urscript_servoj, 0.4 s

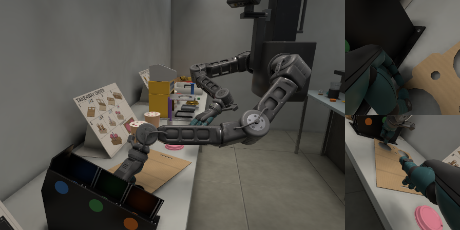R joints 79 3 -106 110 -160 71 -83, 381 199 838, 18 21 -96, 84 48 26, 0, tips 55 102 78, 21 102 125, 4 102 125, -13 103 122. L joints 44 37 -24 55 15 -67 50, 674 548 767, -1 -1 -100, -65 -76 1, 2, tips 18 -33 107, 19 -55 108, 7 -44 63, -10 -42 56. Torso joints 271. Camera 515 1173 1246, 0 -96 -30, -100 0 0
servoj([1.3755, 0.0562, -1.8463, 1.9256, -2.7965, 1.2458, -1.4545]) # right
rq_move(255) # right
set_thumb([0.055, 0.102, 0.078]) # right
set_index([0.021, 0.102, 0.125]) # right
set_middle([0.004, 0.102, 0.125]) # right
set_ring([-0.013, 0.103, 0.122]) # right
servoj([0.7708, 0.6390, -0.4239, 0.9518, 0.2675, -1.1749, 0.8760]) # left
rq_move(250) # left
set_thumb([0.018, -0.033, 0.107]) # left
set_index([0.019, -0.055, 0.108]) # left
set_middle([0.007, -0.044, 0.063]) # left
set_ring([-0.010, -0.042, 0.056]) # left
set_torso([0.271])

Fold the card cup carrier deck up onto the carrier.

set_middle([0.004, 0.103, 0.125]) # right
set_ring([-0.013, 0.104, 0.122]) # right
servoj([0.8106, 0.6223, -0.4296, 0.8807, 0.3938, -1.0389, 0.5960]) # left
rq_move(255) # left
set_thumb([0.019, -0.036, 0.104]) # left
set_index([0.020, -0.048, 0.104]) # left
set_ring([-0.010, -0.043, 0.056]) # left
